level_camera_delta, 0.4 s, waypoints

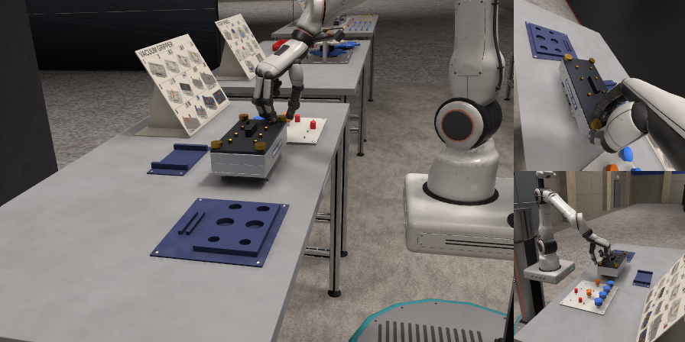R 51 362 1327, 0 100 0, -90 0 -44, 30, tips 21 41 176, 33 91 178, 9 92 178, -14 57 93, -30 56 84. Base. Camera 468, -1 37 93, 100 4 0

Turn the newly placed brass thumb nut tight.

R500502501500500499487t500504500i500493500m500492500r500500499l500500500 B500500500
